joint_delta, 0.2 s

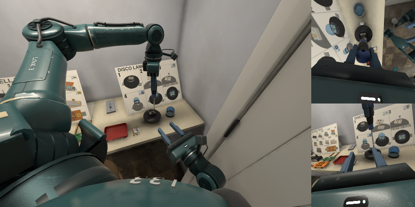R joints 6 9 -50 119 36 -28 -22, 344 154 140, 41 91 0, 91 -41 0, 50. L joints 125 53 -117 97 110 -90 158, 464 296 237, -1 0 -100, -87 -50 1, 32. Torso joints 407. Base. Head 33 40. Camera 100 47 495, 64 42 -64, 55 -83 0

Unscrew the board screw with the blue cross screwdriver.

R500500500501500500500500 L514497514493511475482468 B500500500
